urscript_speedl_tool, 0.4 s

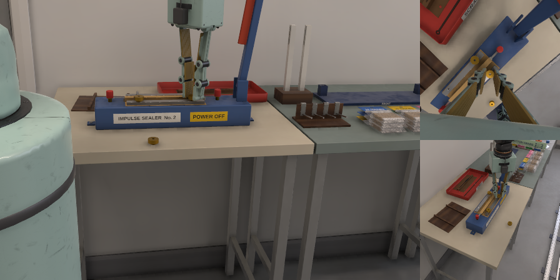R -30 310 1168, 0 100 0, 74 0 -67, 23. Base. Camera 408, 2 36 93, 100 -4 0

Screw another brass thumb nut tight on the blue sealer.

speedl(in_tool([0.000, 0.000, 0.000, 0.01, -0.01, 0.02]), a=5)
rq_move(203)
set_base([0.000, 0.000, 0.000])
